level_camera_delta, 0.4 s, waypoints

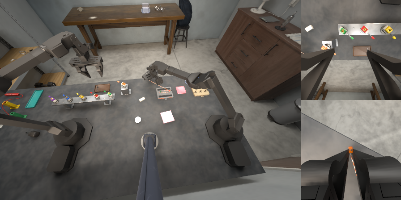R -14 640 591, -24 94 25, 79 4 62, 6. L -313 419 415, 3 100 -1, -100 3 -4, 66. Camera 653, 0 86 51, 100 0 0

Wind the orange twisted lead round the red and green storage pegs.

R499499500500500500524 L500500500500500500500
